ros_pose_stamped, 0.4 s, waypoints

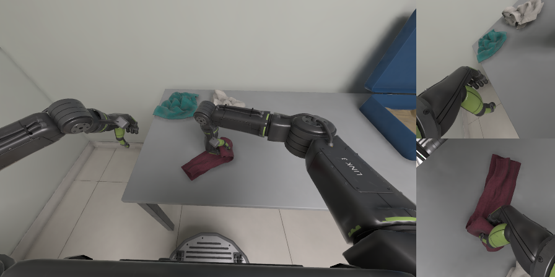R 487 -62 798, 17 -75 -64, -14 62 -77, 6, tips 15 35 124, 21 55 126, 4 55 125, -13 50 122, -28 51 109. L 459 302 899, 0 0 -100, -100 9 0, 51, tips 15 -14 124, 21 -80 125, 4 -80 125, -13 -80 122, -28 -83 110. Base. Head 1 50. Camera 100 4 1332, 64 2 -77, 3 -100 0
right_pose: {position: {x: 0.4866, y: -0.0623, z: 0.7976}, orientation: {x: -0.100, y: 0.900, z: -0.421, w: 0.048}}
right_gripper: {position: 0.0059}
right_thumb: {thumb_x: 0.0153, thumb_y: 0.0345, thumb_z: 0.1242}
right_index: {index_x: 0.0213, index_y: 0.0554, index_z: 0.1256}
right_middle: {middle_x: 0.0036, middle_y: 0.0554, middle_z: 0.1249}
right_ring: {ring_x: -0.0127, ring_y: 0.0500, ring_z: 0.1220}
right_little: {little_x: -0.0279, little_y: 0.0515, little_z: 0.1092}
left_pose: {position: {x: 0.4589, y: 0.3021, z: 0.8987}, orientation: {x: -0.675, y: 0.738, z: 0.002, w: 0.000}}
left_gripper: {position: 0.0514}
left_thumb: {thumb_x: 0.0152, thumb_y: -0.0139, thumb_z: 0.1242}
left_index: {index_x: 0.0209, index_y: -0.0800, index_z: 0.1252}
left_middle: {middle_x: 0.0037, middle_y: -0.0805, middle_z: 0.1254}
left_ring: {ring_x: -0.0127, ring_y: -0.0805, ring_z: 0.1218}
left_little: {little_x: -0.0277, little_y: -0.0833, little_z: 0.1096}
base: {forward: 0.0000, left: 0.0000, turn_left: 0.000}
head: {pan: 0.026, tilt: 0.872}

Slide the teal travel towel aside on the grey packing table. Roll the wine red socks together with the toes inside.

right_pose: {position: {x: 0.4879, y: -0.0674, z: 0.7944}, orientation: {x: -0.114, y: 0.939, z: -0.322, w: 0.039}}
right_gripper: {position: 0.0000}
right_thumb: {thumb_x: 0.0161, thumb_y: 0.0465, thumb_z: 0.1202}
right_index: {index_x: 0.0205, index_y: 0.0490, index_z: 0.1230}
right_middle: {middle_x: 0.0040, middle_y: 0.0528, middle_z: 0.1243}
right_ring: {ring_x: -0.0126, ring_y: 0.0500, ring_z: 0.1216}
right_little: {little_x: -0.0278, little_y: 0.0514, little_z: 0.1093}
left_pose: {position: {x: 0.4589, y: 0.3025, z: 0.8986}, orientation: {x: -0.675, y: 0.738, z: 0.002, w: 0.000}}
left_gripper: {position: 0.0516}
left_thumb: {thumb_x: 0.0154, thumb_y: -0.0141, thumb_z: 0.1242}
left_index: {index_x: 0.0208, index_y: -0.0793, index_z: 0.1252}
left_middle: {middle_x: 0.0037, middle_y: -0.0804, middle_z: 0.1254}
left_ring: {ring_x: -0.0127, ring_y: -0.0800, ring_z: 0.1219}
left_little: {little_x: -0.0276, little_y: -0.0833, little_z: 0.1096}
base: {forward: -0.0001, left: 0.0000, turn_left: 0.000}
